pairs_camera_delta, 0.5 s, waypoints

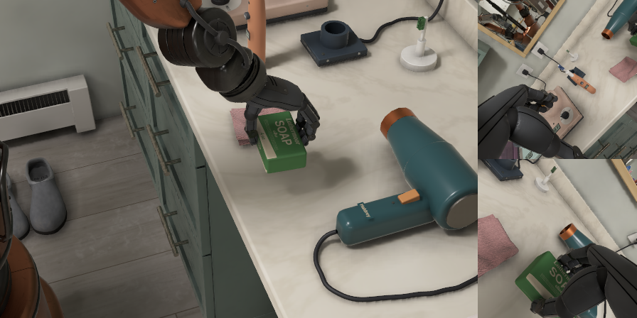R 52 -35 1027, 1 71 70, 97 -19 18, 51, tips 13 7 105, 18 71 105, 3 71 105, -11 70 102. L -187 -342 1041, 1 72 70, -94 24 -23, 81, tips 13 10 103, 18 -89 104, 3 -89 105, -11 -90 102. Camera 1587, -1 -72 -70

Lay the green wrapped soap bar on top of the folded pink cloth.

R: position x=-19 y=-56 z=+84 rotation rx=+0.0 ry=+4.7 rz=+4.1 grip=-15 thumb thumb_x=+1 thumb_y=+20 thumb_z=-3 index index_x=+0 index_y=-12 index_z=-1 middle middle_x=+0 middle_y=-5 middle_z=-1 ring ring_x=+0 ring_y=-3 ring_z=+0 | L: position x=+0 y=+0 z=+0
